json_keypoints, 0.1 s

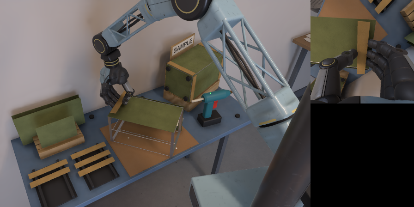R 703 385 195, -6 -11 -99, 47 87 -12, 22, tips 0 -24 176, 30 21 178, 0 21 178, -30 21 178. Base. Camera -243 426 986, 74 -16 -65, -19 -98 3
{"arm": {"points": [709.8, 397.6, 314.0, 692.9, 366.6, 197.5, 712.4, 403.0, 192.4], "thumb": [0.0, -23.8, 175.9], "index": [30.3, 21.2, 178.1], "middle": [0.0, 21.3, 178.0], "ring": [-30.3, 21.2, 177.9]}, "base": [0.0, 0.0, 0.000]}

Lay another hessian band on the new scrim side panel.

{"arm": {"points": [714.9, 408.3, 302.7, 701.6, 383.5, 185.3, 714.3, 407.2, 182.0], "thumb": [0.0, -16.7, 173.7], "index": [30.3, 17.2, 176.3], "middle": [0.0, 17.0, 176.6], "ring": [-30.3, 16.9, 176.5]}, "base": [-0.2, 0.0, 0.000]}
